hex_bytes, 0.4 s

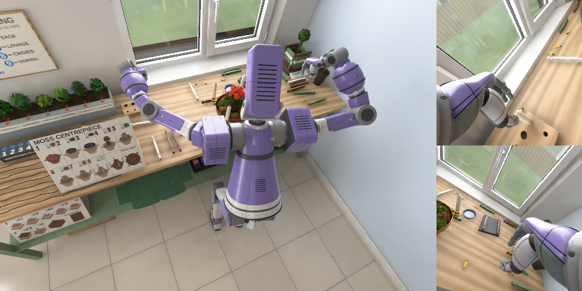R 550 791 979, 0 100 1, -30 -1 95, 22, tips 15 21 124, 15 73 125, 6 43 74, -10 40 66. L -362 976 1030, 1 100 0, -11 0 -99, 39, tips 15 -20 125, 24 -73 126, 6 -74 125, -10 -41 66. Base. Camera 1947, 8 84 53, 100 -9 0

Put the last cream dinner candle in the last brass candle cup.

800800800800800800C5B8008008008008008008008008008008008007F68289417FF7EA7E8984800800800800800800800800800800800800800800800
